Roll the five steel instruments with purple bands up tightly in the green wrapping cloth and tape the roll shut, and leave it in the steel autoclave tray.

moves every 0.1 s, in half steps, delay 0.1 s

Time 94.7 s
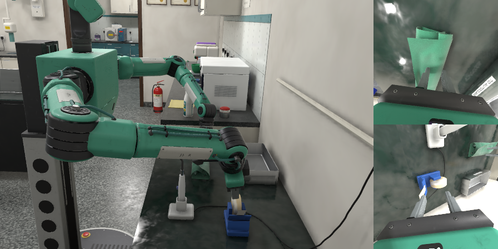C519 R542625454519585549495451587051e442561401 L528660592499596471600501497030e486566681

R507490450
R503496482498500500495
R498498498
R498498502500500500495
hold
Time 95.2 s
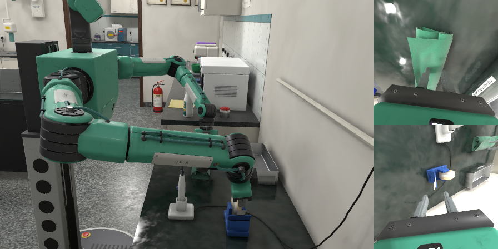C519 R543623441520584550498450586041e441561400 L528660592499596471600501497030e486566681

R498498502500500500497
R499510508
R501528514
R502544521
R506548523
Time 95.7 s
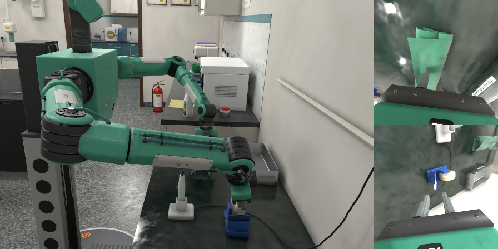C519 R543626443520584550498449586033e442562401 L528659592499596471600500497030e486566681

R505548525
R507546526498502500497e524508511
R508536524
R507524520
R502514511
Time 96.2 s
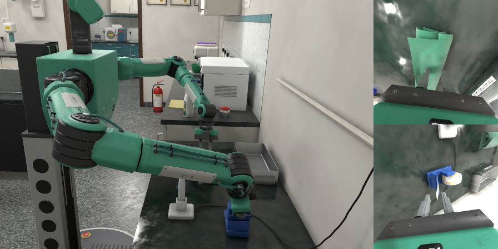C519 R546639449520585549498450587030e447565403 L528660592499596471600501497030e486567681

hold
R498498502
R498496502500500500485
hold
hold
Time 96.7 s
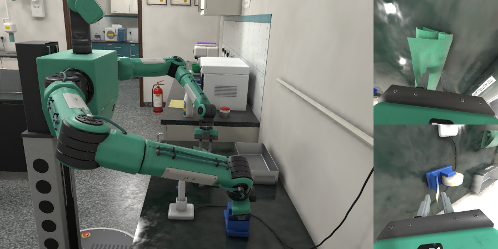C519 R546641450520585549498450587027e448566404 L528659592499596471600500497030e486567681

hold
R497498504500500500486
hold
hold
R500496502
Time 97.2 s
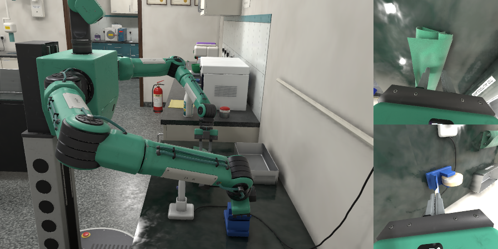C519 R546641450520585549498450587002e448566404 L528660592499596471600501497030e486567681

hold
hold
R498498502
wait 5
R497498504
hold
hold
R497494504
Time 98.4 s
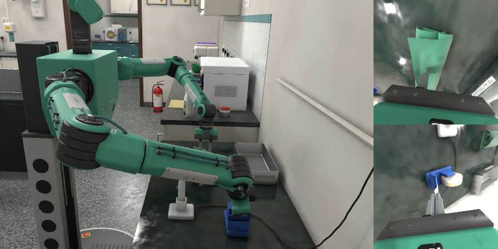C519 R546641451520585549498450587002e448566404 L528660592499596471600501497030e486567681

R498480510
R497464516
R497450518
R498440512500500498500
R497448506
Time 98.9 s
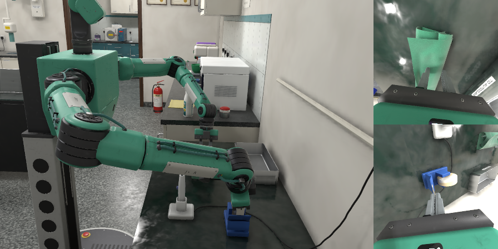C519 R546636454520585549498450587002e447564403 L528660592498596471600501497030e486567681

R495464507
R490474533
R482478564498498500500e511486506
R472490597494490499500e526482513
R466502618488480498500
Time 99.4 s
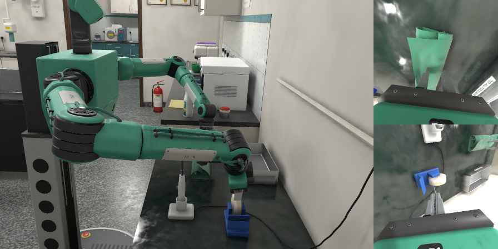C519 R544626461520585549498450587002e446561403 L528660592499596471600501497030e486567681

R460512627482468497500
R459516625476460496500
R457516622473454491500e576480549
R457514620472450487500e582474560
R453514620471446482500e581476566
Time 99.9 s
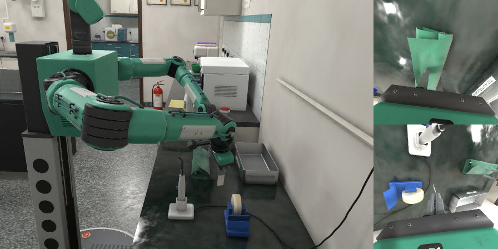C519 R534629494511592538469467589002e461557411 L528659592499596471600501497030e486567681

R450516617471442480500e582482574
R448514615474442477500e580478584
R448514616476442473500
R448514616479442472500
R450512619483442470500
